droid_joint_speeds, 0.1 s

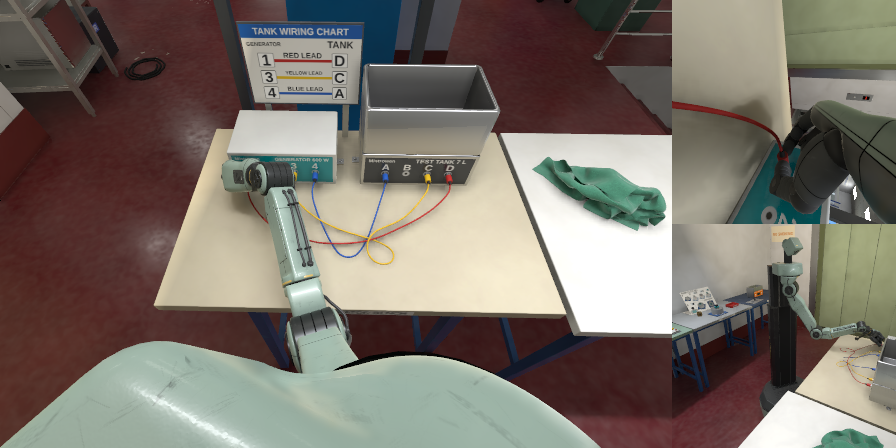R joints -56 27 83 24 -58 -94, 444 646 48, 63 44 -64, -61 79 -7, 2, tips 24 41 129, 25 70 131, 8 54 76, -13 52 67. Torso joints 591. Base. Head 39 55. Camera 85 45 742, 45 37 -81, 63 -78 0

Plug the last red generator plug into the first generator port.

[0.00, 0.03, -0.06, 0.01, 0.02, -0.01, 1.00, 0.000, 0.000, 0.000, 0.000, 0.000, 0.000, 0.000, 0.000, 0.000, 0.000, 0.000, 0.000, 0.000, 0.000, 0.000, 0.00, 0.00, 0.00]
